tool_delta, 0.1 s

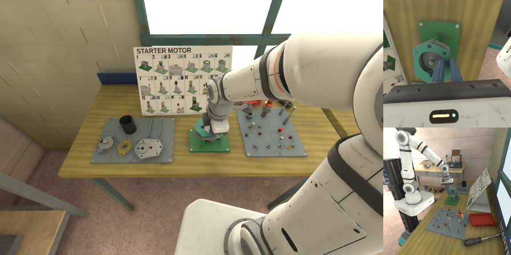R 79 508 371, -2 99 10, 14 10 -98, 12. Camera 605, 0 79 62, 100 0 0

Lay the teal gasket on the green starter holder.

R500500502500500500497
